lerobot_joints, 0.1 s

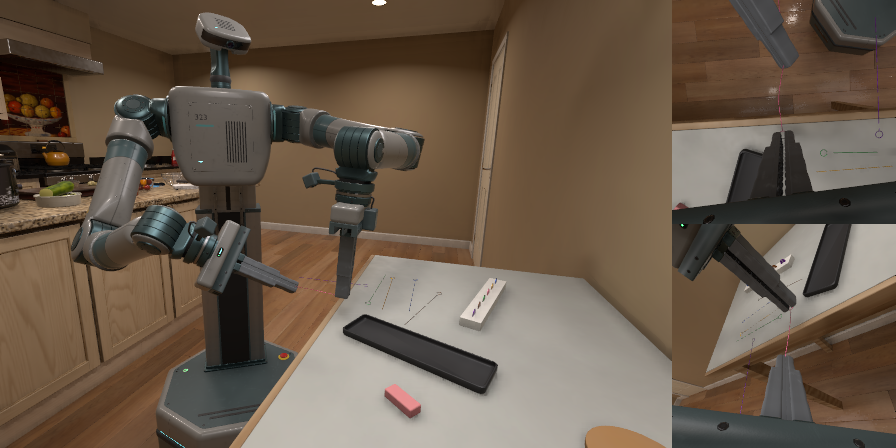R joints 39 8 -37 84 -104 69 7, 632 140 36, 1 88 -48, 53 -41 -74, 0. L joints 77 35 -80 79 -97 88 -75, 701 229 48, -1 -8 -100, -88 48 -3, 4. Torso joints 729. Camera 1265 58 304, -94 26 -22, 26 97 2
{"right_j1.pos": 39.4, "right_j2.pos": 7.6, "right_j3.pos": -37.4, "right_j4.pos": 83.7, "right_j5.pos": -103.6, "right_j6.pos": 69.5, "right_j7.pos": 6.9, "right_grip.pos": 0, "left_j1.pos": 77.5, "left_j2.pos": 34.9, "left_j3.pos": -79.7, "left_j4.pos": 79.4, "left_j5.pos": -97.0, "left_j6.pos": 88.2, "left_j7.pos": -75.2, "left_grip.pos": 3, "t1.pos": 728.6}

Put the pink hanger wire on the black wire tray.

{"right_j1.pos": 39.4, "right_j2.pos": 7.6, "right_j3.pos": -37.4, "right_j4.pos": 83.7, "right_j5.pos": -103.7, "right_j6.pos": 69.5, "right_j7.pos": 6.9, "right_grip.pos": 0, "left_j1.pos": 77.4, "left_j2.pos": 34.9, "left_j3.pos": -79.6, "left_j4.pos": 79.3, "left_j5.pos": -96.9, "left_j6.pos": 88.2, "left_j7.pos": -75.3, "left_grip.pos": 3, "t1.pos": 728.6}
